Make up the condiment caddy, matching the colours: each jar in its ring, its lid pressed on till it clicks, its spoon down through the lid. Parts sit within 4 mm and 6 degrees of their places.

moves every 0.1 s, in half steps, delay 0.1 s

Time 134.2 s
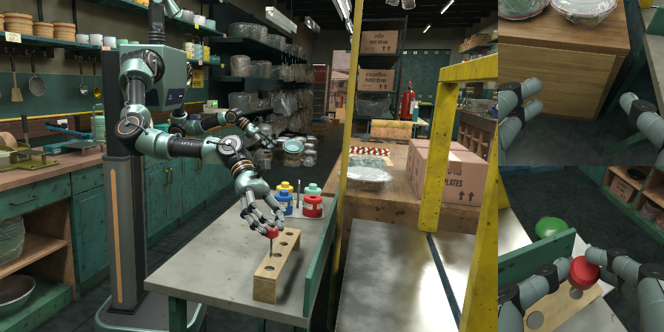C514 R515576433542553427423479440020t500481645i512513644m488524647e417541507 L528576682579558480475500403076t500547645i512454647m488454647e409564719

R527488591500464500500t500501500i500505501m500496499
R529488593500462500500m500496499
R530490591502462499500t500506499i500499500m500494499
R529490590502462499500t500507497m500493498
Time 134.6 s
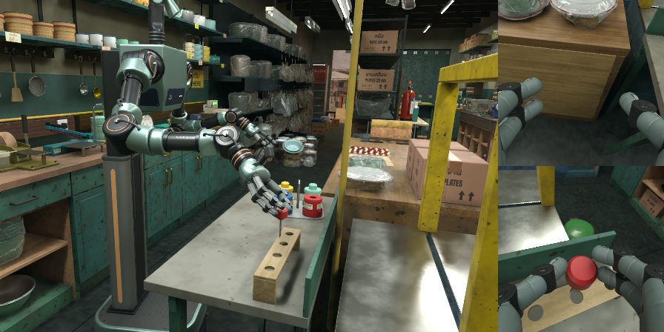C514 R521573451559554439440478423025t500478645i512519646m488522646e410540505 L528576682579558480475500403076t500547645i512454647m488454647e410564719

R528490588500464500500t500507498i500497499
R528490588500464500500t500505499i500498500
R529492590500462500500t500504499i500499500m500493499
R530494591502462499500t500503499m500494499
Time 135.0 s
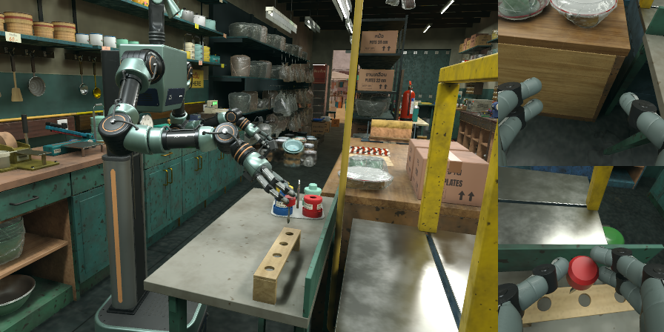C514 R528571470573554457462479410022t500480645i512517645m488523647e407541506 L528576682579558480475500403076t500547645i512454647m488454647e410564719

R529496590502462499500t500502499i500501500m500495499
R530496589500462500500i500502501
R530498589500462500500t500501500i500503501m500496499
R530498589500462500500
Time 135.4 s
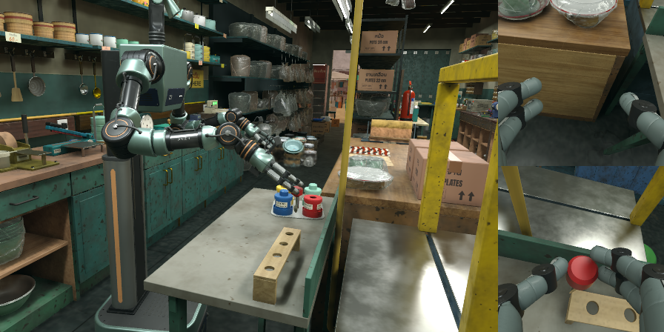C514 R534571487581553476485479403023t500479645i512517645m488523647e408545509 L528576682579558480475500403076t500547645i512454647m488454647e410564719

R528500588500464500500
R529502590500464500500
R530504589500464500500m500497499
R530506589500462500500
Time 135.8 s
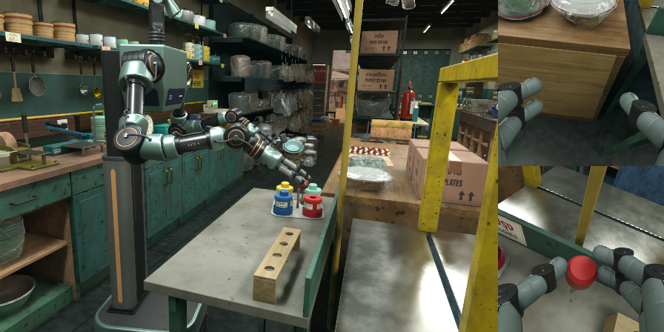C514 R542571508584554501514479403025t500478646i512519646m488522647e414551516 L528576682579558480475500403076t500547645i512454647m488454647e410564719

R530508589502462499500i500501500
R529508587502462499500
R530508589500462500500
R532506587500464500500
